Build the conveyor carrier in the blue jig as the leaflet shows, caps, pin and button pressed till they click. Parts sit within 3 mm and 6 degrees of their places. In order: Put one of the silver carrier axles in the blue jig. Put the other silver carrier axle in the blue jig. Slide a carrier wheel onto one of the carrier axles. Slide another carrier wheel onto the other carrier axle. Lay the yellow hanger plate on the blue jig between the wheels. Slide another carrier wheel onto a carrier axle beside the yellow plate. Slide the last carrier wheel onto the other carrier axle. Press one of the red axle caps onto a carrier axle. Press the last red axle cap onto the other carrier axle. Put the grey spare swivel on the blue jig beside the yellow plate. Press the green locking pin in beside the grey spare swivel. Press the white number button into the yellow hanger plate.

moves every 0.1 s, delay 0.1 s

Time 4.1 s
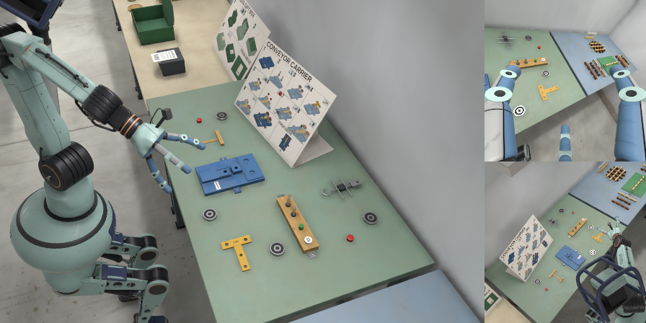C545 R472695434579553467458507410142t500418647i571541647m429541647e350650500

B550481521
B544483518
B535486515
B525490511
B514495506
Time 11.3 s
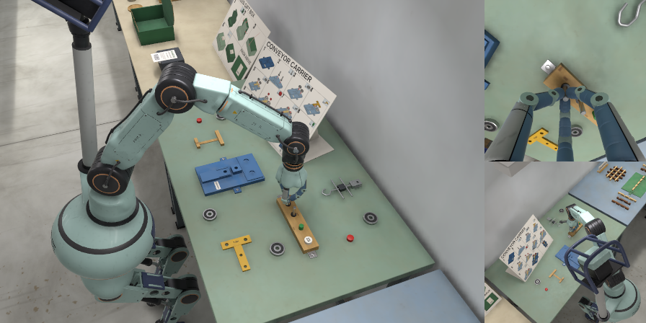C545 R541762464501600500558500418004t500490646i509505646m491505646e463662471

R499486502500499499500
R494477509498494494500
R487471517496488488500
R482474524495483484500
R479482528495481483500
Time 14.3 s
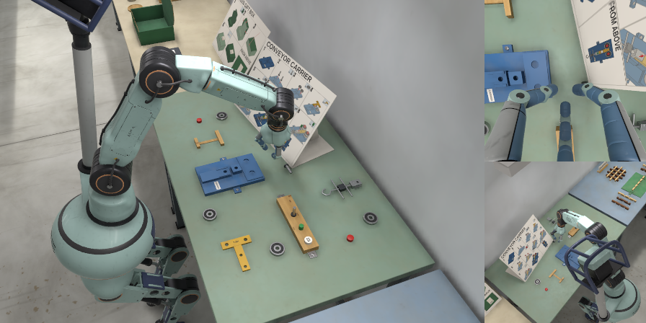C545 R530748505494595531596514474027t500478647i519511647m482511647e452655478

R519502495511517518500
R519504495510517519500
R519507495510517519500
R519510494509517520500
R518513494508516521500
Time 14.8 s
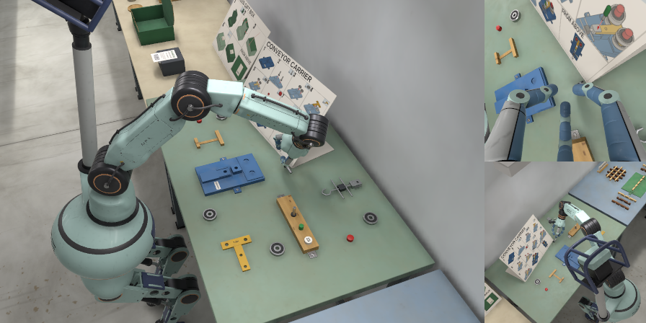C545 R540750503476581553571552453028t500478647i519511647m481511647e471670472

R518518495507516522500
R515525496504515521500
R510529497502513518500
R506527499501509512500
R502519500500504505500
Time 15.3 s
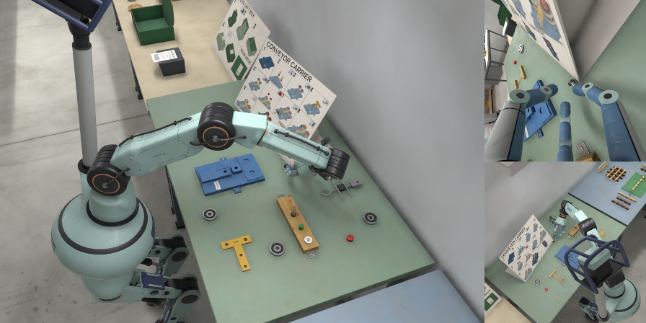C545 R548761501465565567533576444028t500478647i519511647m481511647e487691466

R500510500
hold
hold
hold
R498506503t500502500i497498499m503498499
R497511506t500506498i492495497m508495496
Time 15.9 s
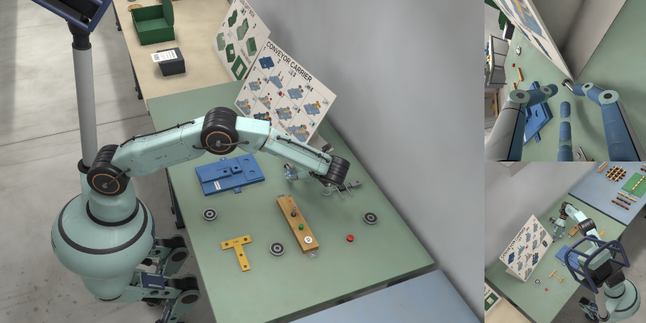C545 R548765501464564568530576443028t500478647i519511647m481511647e489694466

R497512506t500502499i497498499m503498498
R497511505t500506498i493496497m507496497
R497509504t500499501i503502501m497502502
R499506502i503502502
R500504501
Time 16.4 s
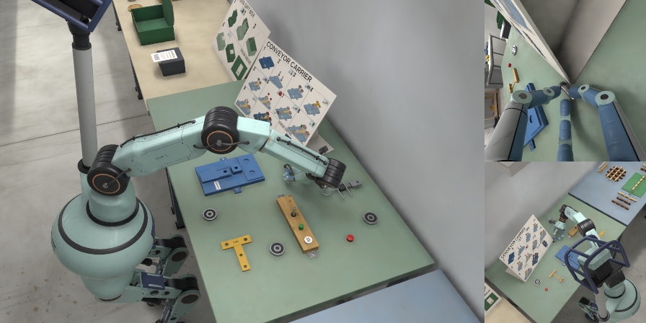C545 R546770504464564568530576443014t500484645i513507644m488507644e490695467

hold
hold
R499501500
R499503500i501501500
hold
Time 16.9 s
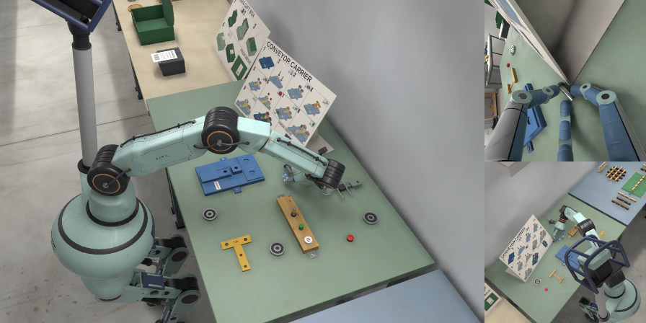C545 R546771504465565568530576443021t500481646i516509646m484509646e490695467

Rm499501501
Ri501503501m498502501
hold
Ri491497500m509496500
Ri485493494m515492492
Ri487494494
Ri491496494m510495493
Ri493500497m507500497
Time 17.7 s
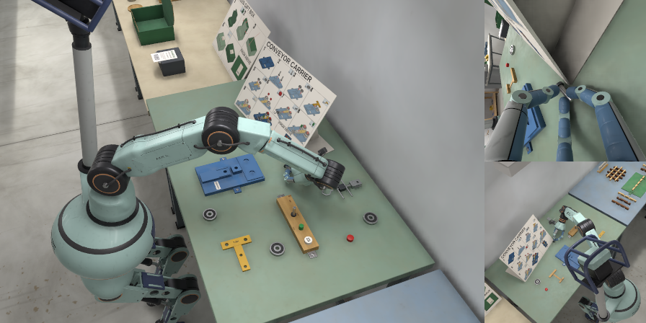C545 R546772504464565568530576443009t500481646i510503644m491502643e490695467

Rm507501497
hold
hold
hold
hold
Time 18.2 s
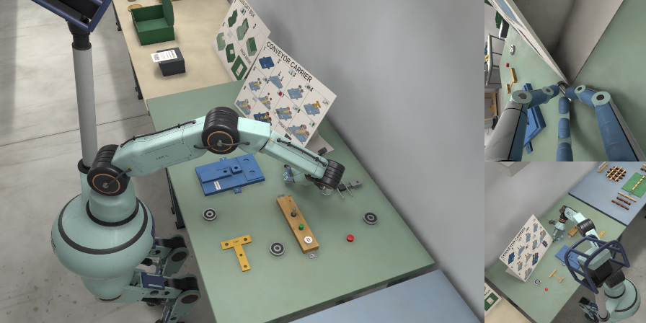C545 R546772504464564568530576443009t500481646i509503644m491503643e490695467

R500499500
R500497500
R500495500
R500493500
R500492500
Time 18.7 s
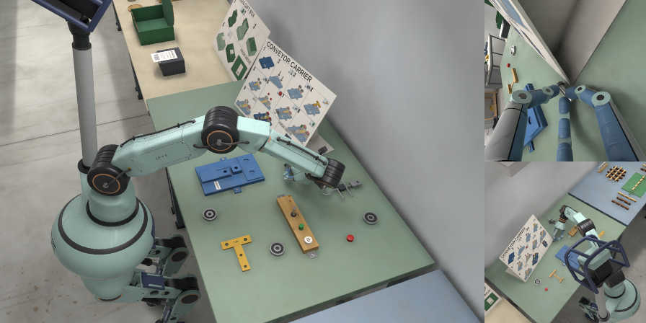C545 R546771504465565568530576443009t500481646i509504644m491503643e490695467

R500490500
R500488500
R500488500
R500493500
hold
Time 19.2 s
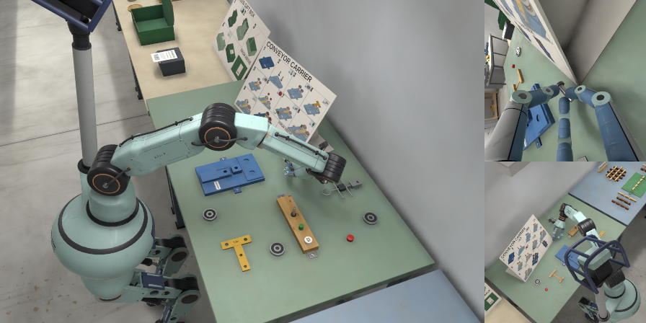C545 R546765504465565568530576443009t500481646i509504644m491503643e488692467

hold
R500494500
R500485499499500499500
R499476498494499495500
R497470498487498490500
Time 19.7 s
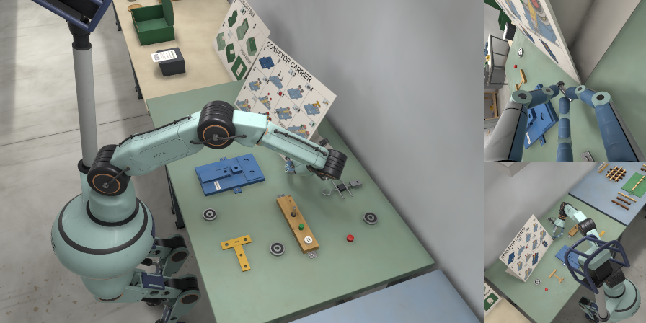C545 R546761504465566567531575442009t500481646i509504644m491503643e487690468

R495471498482498487500
R494476497479498486500
R494482495478498486500
R493485494477498486500
R492489494477497486500
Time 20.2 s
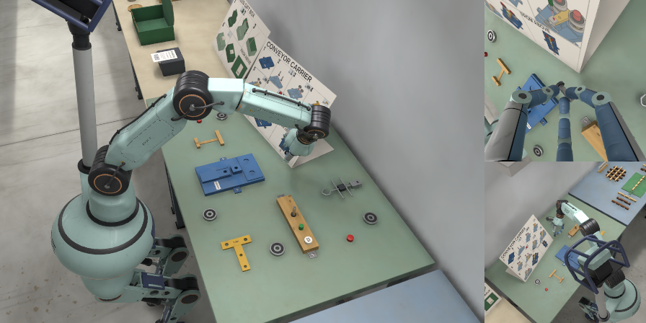C545 R544749501484591537548540422010t500481646i509504644m491503643e472671474

R491493493477497486500
R491497492477498486500
R490500492477498486500
R491504493476498487500
R492508494476498487500
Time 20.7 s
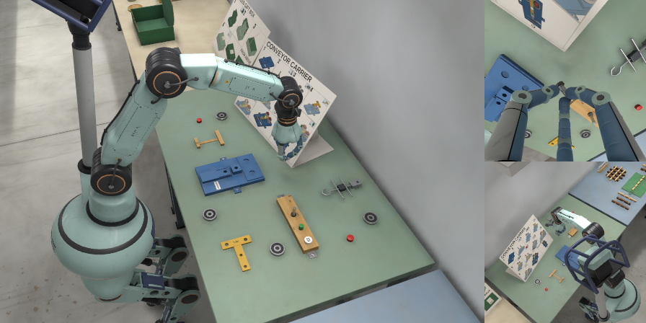C545 R539747495509600496556492418010t500481646i509504644m491503643e455658480

R493512495476497487500
R493515496476497487500
R494519497476498487500
R496522498476498488500
R497526499478498490500
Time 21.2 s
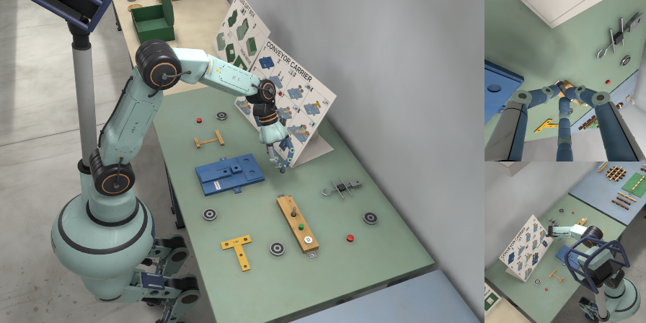C545 R537754491533583456551445434010t500481646i509504644m491503643e450656486

R497530500481498491500
R498526500488499494500
R499518500
R500509499
R500503499500499500500
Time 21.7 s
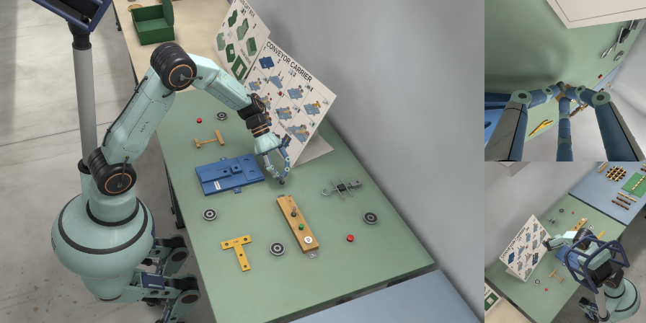C545 R536766491542567439545426450010t500481646i509504644m491503643e457663496

hold
hold
R500502500499500499500
R499505501497500497500
R499506501
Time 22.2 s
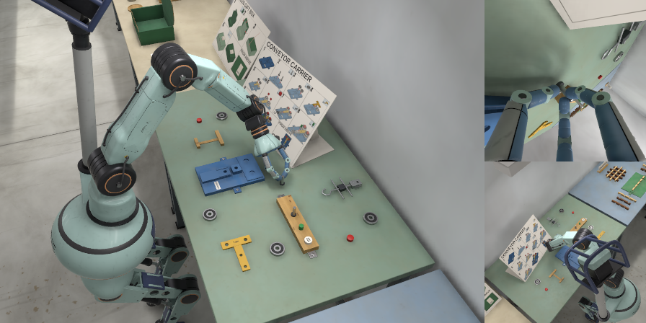C545 R536766491544566439545425451010t500481646i509504644m491503643e458663496

R500504500
R501503499
R500503500
hold
hold
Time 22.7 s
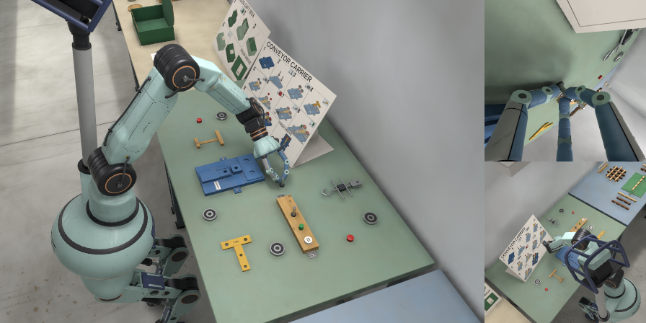C545 R536769491544564438544424452010t500481646i509504644m491503643e459665497

hold
R500501500
hold
R500501500
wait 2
R500501500
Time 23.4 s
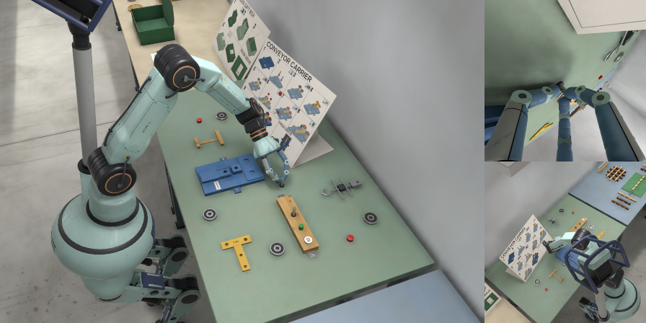C545 R536769491545564438544424452010t500481646i509504644m491503643e459665497

hold
R500501500
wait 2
Ri508504499m492504499
hold
Ri508504499m492504499
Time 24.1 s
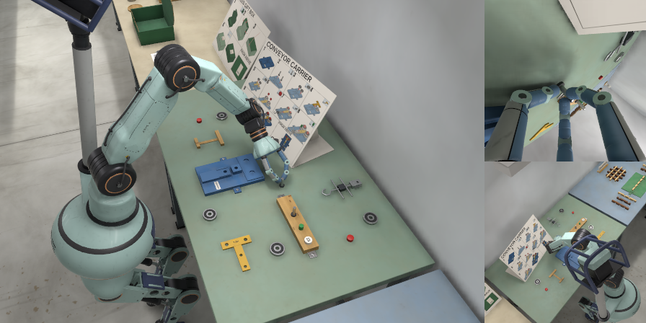C545 R536769491545564438544424452013t500481646i511505643m489505642e459665498

Ri509506500m491506500
Ri509506502m491506503
Ri506505503m494505504
hold
Ri500501502
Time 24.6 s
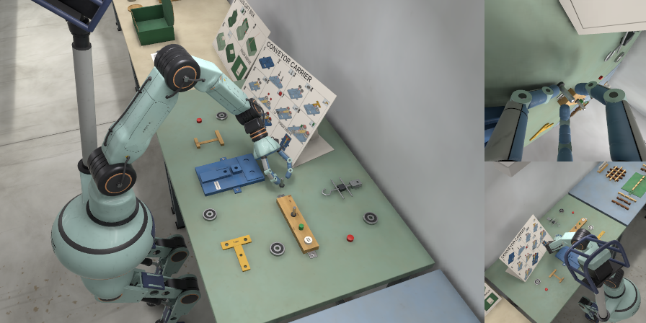C545 R536769491544564438544424452033t500481646i523513645m477513646e459665497

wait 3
R499498501
R498495503
R497491505
R496488507
R494484509
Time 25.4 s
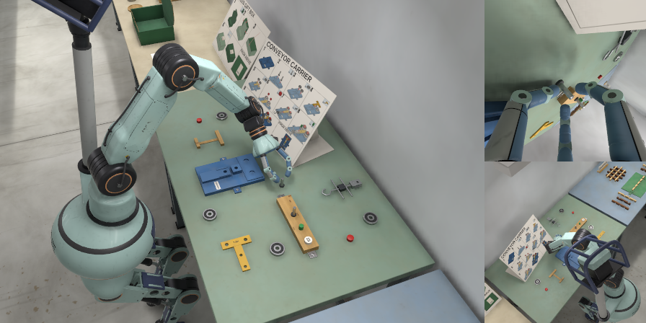C545 R535767492544564438544424452032t500481646i523514646m477513646e458664497

R493482510
R496488506
hold
R500500500
hold
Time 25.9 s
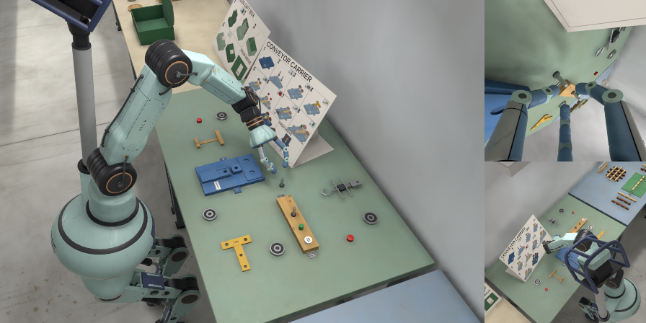C545 R533761496545564438544424452032t500481646i523514646m477513646e454661497

R500498500
R500487500
R500476500
R500481500
hold
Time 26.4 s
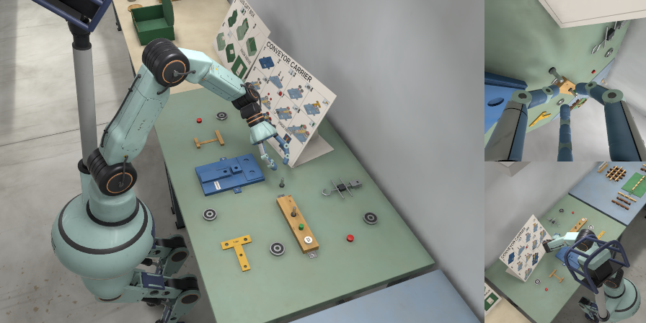C545 R533755496545564438544424452032t500481646i523514646m477513646e452659495

hold
hold
Rt500490500i503501500m498502500
Rt500483500i513507500m487508500
Rt500469501i521512501m478513501
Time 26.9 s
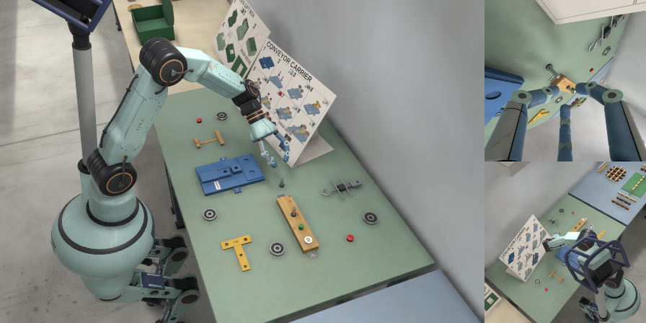C545 R533754496544564438544424452034t500479646i523514646m476513646e451659495

Rt500463500i527515501m473516501
Rt500460500i531518500m467519500
Rt500468499i530517499m471516499
hold
hold
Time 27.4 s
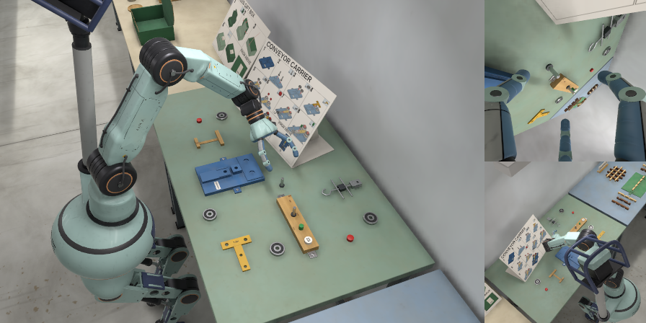C545 R533754496544564438544424452128t500426648i561535648m438536648e451659495

hold
Ri499500500m501500500
R501499499t500515500i489494500m511494500
R502498497t500514500
R504498494500500501500i491495499m510494499
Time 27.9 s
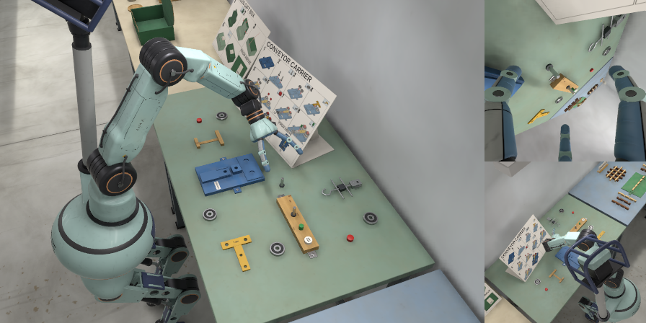C545 R533754495544564438544424452141t500422647i568539647m432539647e451659495

R505498493500499502500t500505499i492495499m510495499
R504499494502498504500t500504500i491495500m510494500
R503499495504497507500t500505500i490494500m511494500
R502499496506496509500t500506500i489494500m511493500
R502499497507496509500t500507500i490494500m511494500
